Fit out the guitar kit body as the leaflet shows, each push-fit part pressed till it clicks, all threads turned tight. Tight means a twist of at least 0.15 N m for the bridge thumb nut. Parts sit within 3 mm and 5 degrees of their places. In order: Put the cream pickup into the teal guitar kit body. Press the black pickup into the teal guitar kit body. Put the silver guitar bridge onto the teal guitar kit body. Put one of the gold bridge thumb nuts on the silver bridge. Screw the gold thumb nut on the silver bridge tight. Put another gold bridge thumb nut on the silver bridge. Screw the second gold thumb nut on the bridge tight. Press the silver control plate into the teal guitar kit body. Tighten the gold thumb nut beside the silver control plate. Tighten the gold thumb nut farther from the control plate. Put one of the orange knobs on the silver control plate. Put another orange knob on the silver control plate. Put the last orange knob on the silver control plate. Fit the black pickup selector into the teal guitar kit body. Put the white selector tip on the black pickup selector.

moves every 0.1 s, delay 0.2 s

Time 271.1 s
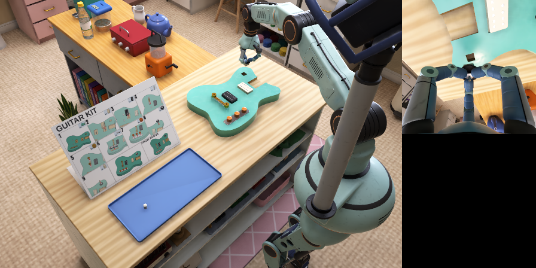C548 R560743591500600500401500512010t500488631i512506632m489506631e590655513

hold
R499510500500497500500
R498521500500495500500
R498525500500496500500
R499521500
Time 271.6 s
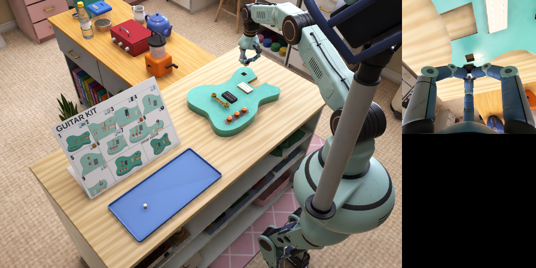C548 R560745590500600500400500510010t500488631i512506632m489506631e590655513

R500514500
R500508500
R500504500
hold
hold
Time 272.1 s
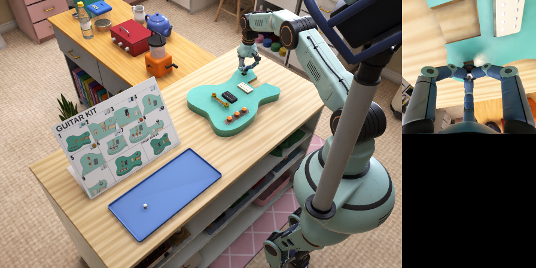C548 R559754590500600500400500506010t500488631i512506632m489506631e589661515

hold
R500503500504497499500
R499505499508494498500
R499504499506496498500
R499502500
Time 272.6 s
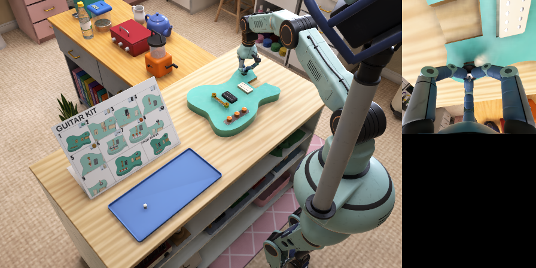C548 R559756590501600504400501503010t500488631i512506632m489506631e589659514

R500502500
hold
hold
R500500500
hold
hold
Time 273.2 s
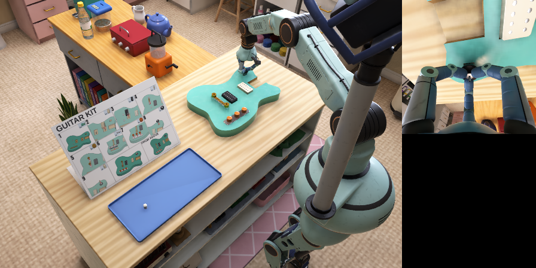C548 R559757590502600508400502501010t500488631i512506632m489506631e588657513

R500500500501500501500
R500501500
hold
R500501499
R500501498
hold
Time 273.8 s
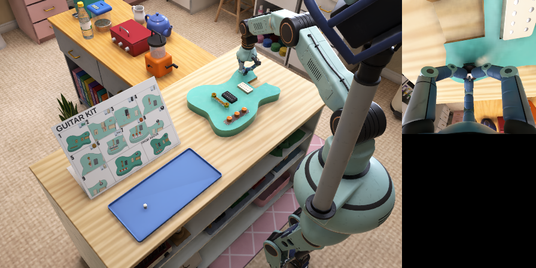C548 R559757590501600509400501501010t500488631i512506632m489506631e588656513

R500501500497500500500
R500502502494500501500
R500503503493499501500
R500503503494500501500
hold
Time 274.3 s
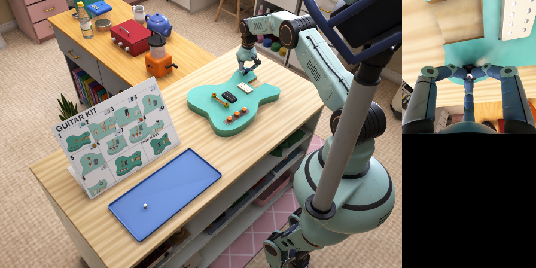C548 R559758590500600503400500501010t500488631i512506632m489506631e589659514

R501501500499500500500
hold
hold
R500503500i493495495
R500505500
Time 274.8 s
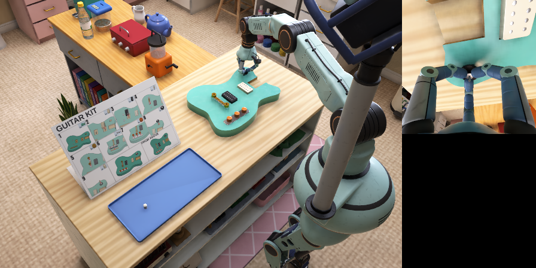C548 R559759590500600499400500501010t500488631i512506632m489506631e589665516

R500507500i492495494
R500507500
R500508500
R500509500
R500512500
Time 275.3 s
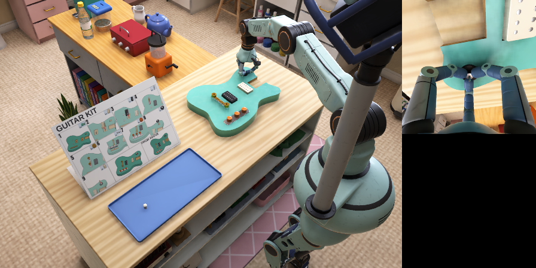C548 R559762591500600499400500501010t500487631i512506631m489506631e589666516

R500515500499500500500
Rt500505498i492496496m507496496
hold
R500509500
R500505500
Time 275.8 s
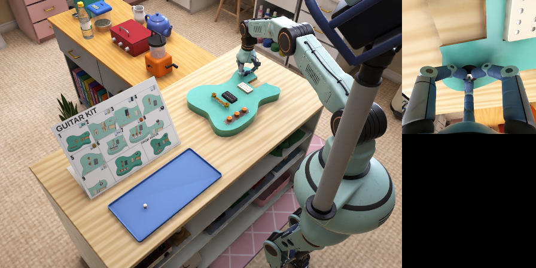C548 R559762591499600500400499501010t500487630i513506630m489506630e589668517

R500504500
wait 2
R500501500
R500498500
R500498500
hold
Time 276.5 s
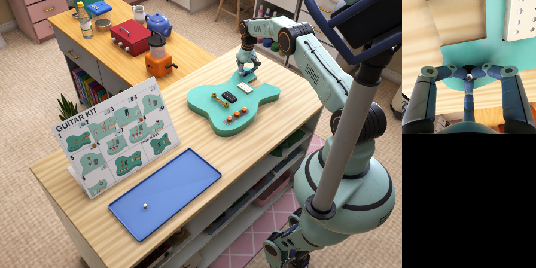C548 R559762591500600499400500501010t500488631i512506631m489506631e589667516

hold
Rt500503498i496498497m504498497
R500500500t500500499i499500500m501500500
Rt500498500i502501500m498501500
R500499500t500496500i504502500m496502500
R500498500t500496500
R500496500m497502500
R500485500t500498500i501501500
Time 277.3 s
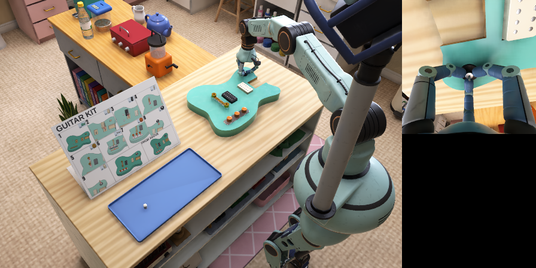C548 R559761591500600499400500501016t500484631i515508632m486507631e589667516

R499474497t500498501m498501501
R492470484i500501501
R484473471m499501501
R477483460500499500500
R474495454
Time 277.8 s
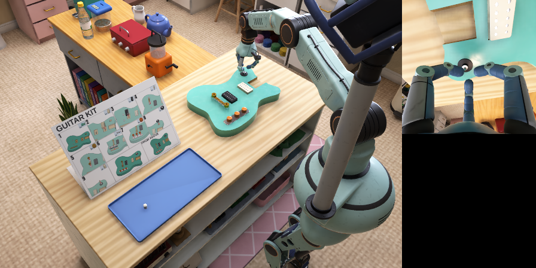C548 R557750586500600499400500501022t500481632i517509632m484509632e589658514

R473501453
R473501453
R472501452
R473501453499499500500
R473502453
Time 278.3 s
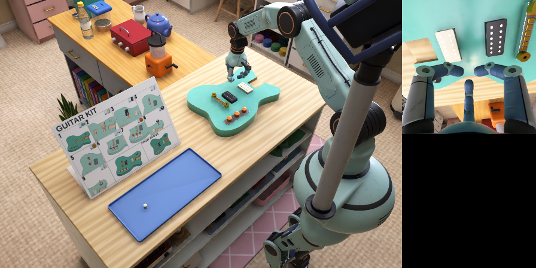C548 R543748561500600500400500500022t500481632i517509633m483510633e582640501

R473501452
R473501452
R473501453500499500500
R473502454
R473501453
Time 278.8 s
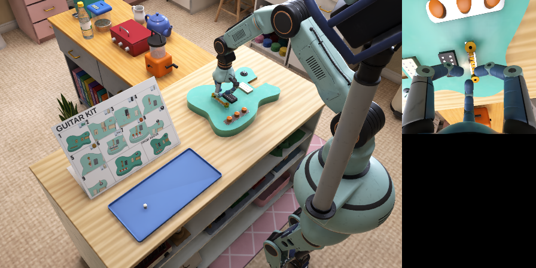C548 R528749535500600500400500499022t500481632i517509633m483510633e574631488

R473501453
R473502452
R473502452
R473501454499499500500
R472501453
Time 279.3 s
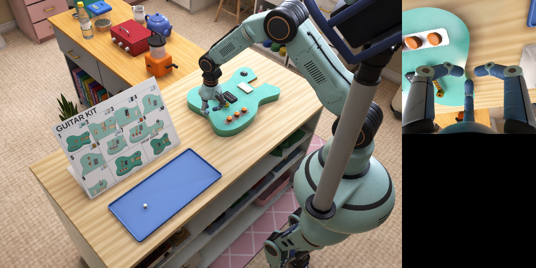C548 R513750510500600500400500499022t500481632i517509633m483510633e566628475

R473501453
R473502453
R473502453500499501500
R473502453
R473501453
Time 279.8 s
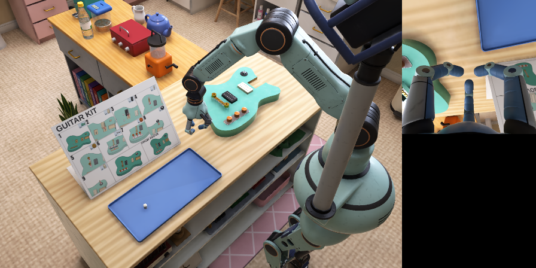C548 R499751484500600500400500498022t500481632i517509633m483510633e558628463

R473502453
R473502453
R473502453499499500500
R473501453
R473502453
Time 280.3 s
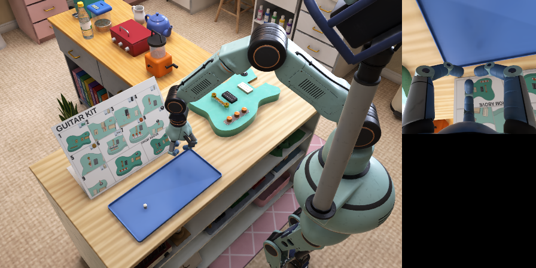C548 R484752458500600500400500497022t500481632i517509633m483510633e550632449

R472502452
R472502452
R473502453500499501500
R473502454
R473503453
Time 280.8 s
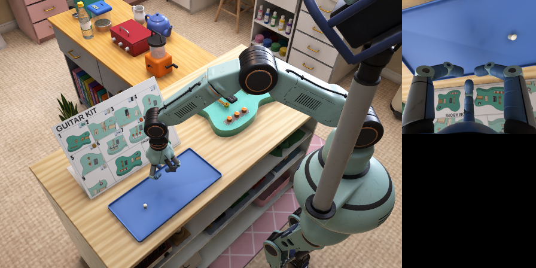C548 R469752432500600500400500496022t500481632i517509633m483510633e542641435

R474511456
R478519462
R487523477
R495522492
R499515500
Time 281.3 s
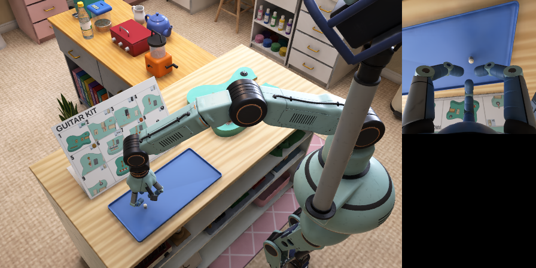C548 R456758409500600501400500495022t500481632i517509633m483510633e535658422

R500507501
R501503500500499500500
hold
R500501500
hold
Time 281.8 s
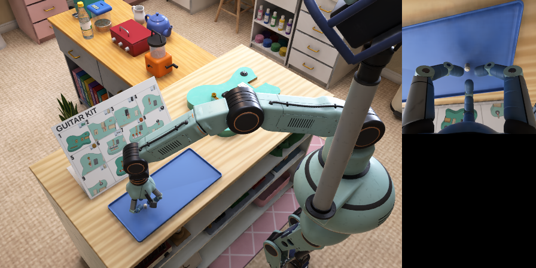C548 R456764408500600500400500495022t500481632i517509633m483510633e533664421

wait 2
R501511502500501500500
R502521503
R501519503
R500510501
hold
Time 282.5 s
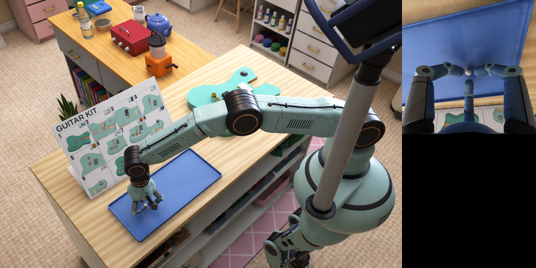C548 R456768409500600500400500495022t500481632i517509633m483510633e533666421

hold
R500500500
hold
Rt500505500i495498500m504497500
hold
Rt500505500i495497500m504497500
Rt500504500i495497500m505498500
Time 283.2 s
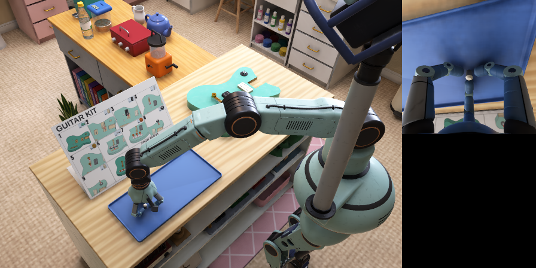C548 R456771409500600500400500495021t500482632i516509633m484509633e532668421

Rt500504500i496497500m505498500
Rt500502500i498498500m505498500
Rt500501499i497498498m502498498
Rt500503497i494497495m505497495
Rt500505496i492496493m507496494
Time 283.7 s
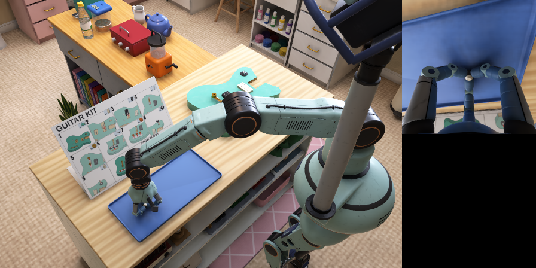C548 R456771409500600500400500495009t500488633i511506634m489506634e532668421

hold
Rt500504497i493496495
hold
hold
R500496500
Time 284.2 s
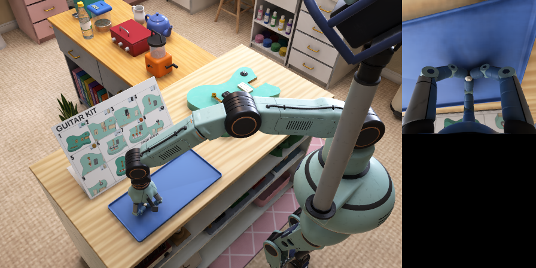C548 R456771409500600500400500495007t500488632i510506632m490506632e532668421

R500490500
R500480500
R501471501
R503460505
R507456512
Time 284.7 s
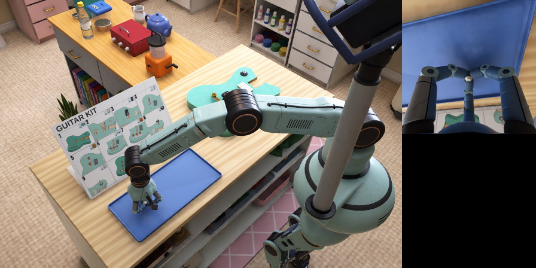C548 R456767409500600500400500495007t500488632i510506632m490506632e533665421

R516467527
R524483541
R526494547
R527497548
R527498547
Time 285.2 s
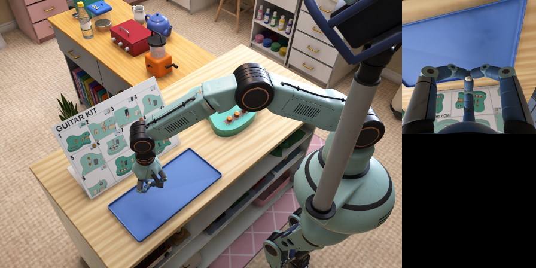C548 R463749420499600500400499495007t500488632i510506632m490506632e539646428

R528499548
R528499548
R528498548500499499500
R527498548
R527498548
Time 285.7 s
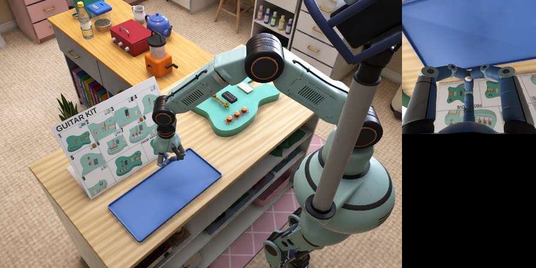C548 R478748446499600500400499495007t500488632i510506632m490506632e547634442

R527498548
R528499547
R528499548
R527498547
R527498547
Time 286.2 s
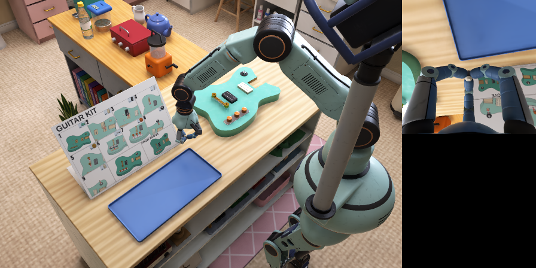C548 R492747473500600499400500494007t500488632i510506632m490506632e555627456

R527499547
R527499547
R527498548i494496496m506496495
R527498549501499500500
R527499548
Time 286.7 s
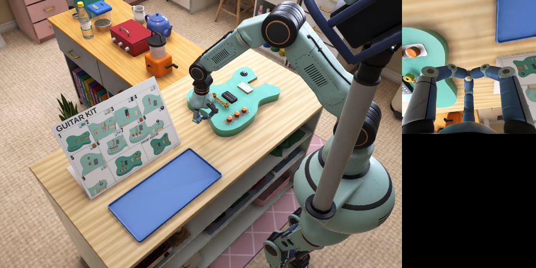C548 R507747499500600499400500494007t500488632i510506632m490506632e563625468

R527499547
R528498547
R528499547
R527499548
R527499549
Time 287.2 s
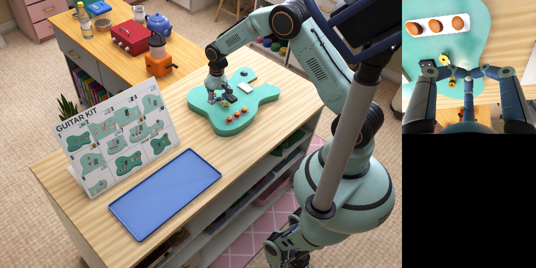C548 R522746525500600499400499493007t500488632i510505632m490505632e571627481

R527499548
R527499548
R527499547
R528498548
R528499548501499499500
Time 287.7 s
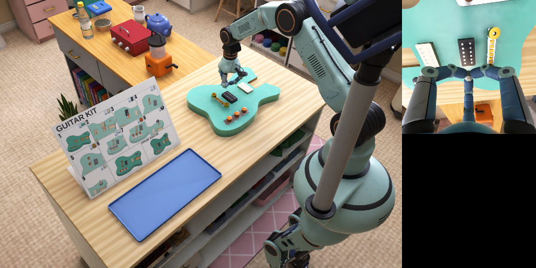C548 R537745551500600499400499493007t500488632i510505632m490505632e578633494

R527499548
R527500547
R526504546
R525510544
R516517528
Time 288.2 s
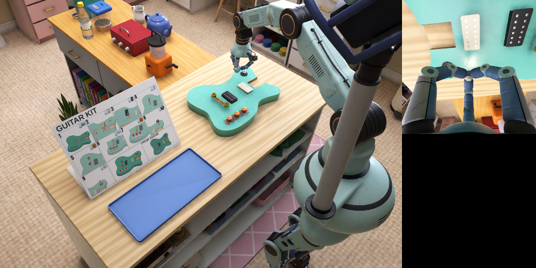C548 R552744577500600499400500492007t500488632i510505632m490505632e586646507

R507521512
R501515502
R500509500
hold
R499502500
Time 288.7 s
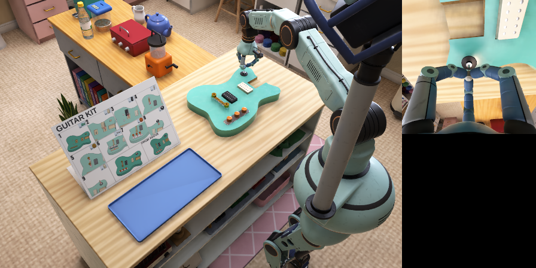C548 R559752590500600499400500492007t500488632i510505632m490505632e589660515

hold
R500500500
hold
hold
R500503499500500501500
R500506499
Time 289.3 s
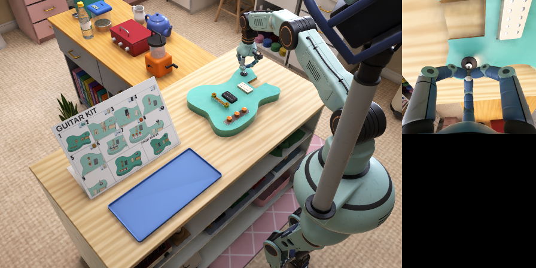C548 R559753590500600500400500492007t500488632i510505632m490505632e589661515

R500505499
R500503500
hold
hold
hold
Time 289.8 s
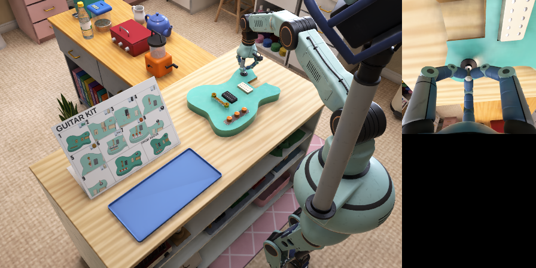C548 R559755590499600500400499492007t500488632i510505632m490505632e589661515

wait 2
R499501500
R499502501
R500503501
R500504500i494496496m505496497
R500505500
R500505500
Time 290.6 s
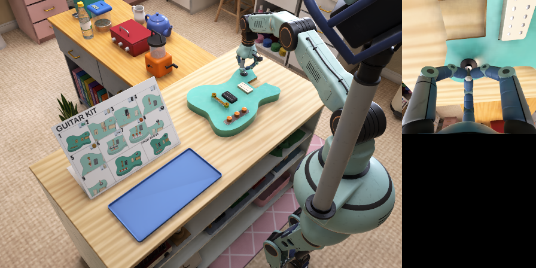C548 R559756590499600500400499492007t500488632i510505632m490505632e589662515

R500504500
hold
hold
hold
R500504500t500508495i489493492m511494492
R500507500t500513491i483489485m517490485
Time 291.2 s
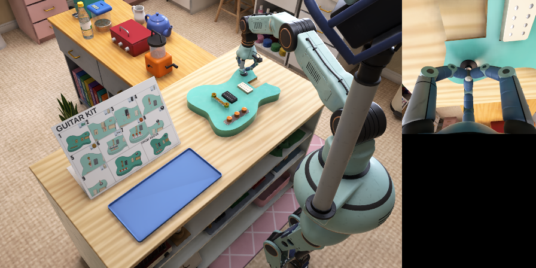C548 R559757590499600500400499492007t500488631i510505632m489505632e589663515

R500509500t500515490i481488483m518490484
R500510500m518490484
R500511500
R500512500
R500509500t500514490i480489482m519490483
